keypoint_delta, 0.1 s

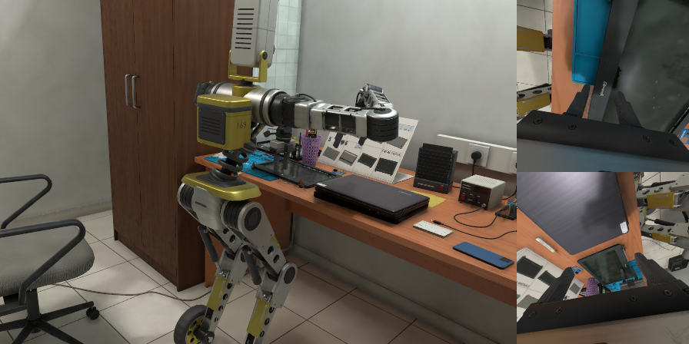R 349 350 1576, -21 91 36, -87 0 -49, 110. L 118 520 1803, -3 100 1, 74 1 67, 46. Base. Camera 1320, 1 29 96, 100 -4 0

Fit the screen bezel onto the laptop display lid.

L501491499499500500499500500 B500500500
